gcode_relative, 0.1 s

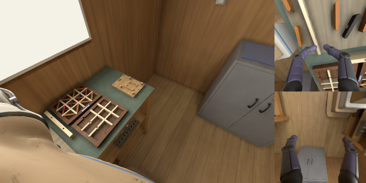R 263 -375 343, 0 0 -100, 0 100 0, 126, tips 0 -74 146, 0 74 147. L 15 401 58, 0 -2 -100, 23 97 -2, 18, tips 0 17 146, 0 -17 147. Base. Head 31 49. Camera 80 41 691, 56 34 -75, 52 -85 0

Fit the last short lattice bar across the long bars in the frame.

T2 G91 G1 X-11.3 Y-2.8 Z-1.2 A0.3 B-0.3 C3.1 S17.6
